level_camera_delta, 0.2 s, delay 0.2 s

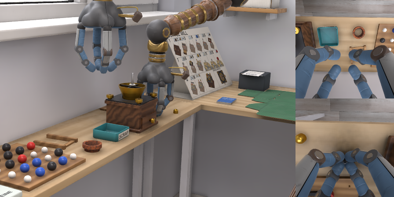R 41 443 1687, 0 100 0, -94 0 -33, 8, tips 0 -14 179, 14 0 178, 0 14 179, -14 0 179. L -121 231 1366, 0 100 0, 32 0 -95, 31, tips 0 25 178, 25 0 178, 0 -25 179, -25 0 179. Camera 461, 1 23 97, 100 -4 0

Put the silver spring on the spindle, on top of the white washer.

R498466498500500500492t500510495i486500491m499485491r515500491 L500500500500500500501i500500500m500500500r500500500
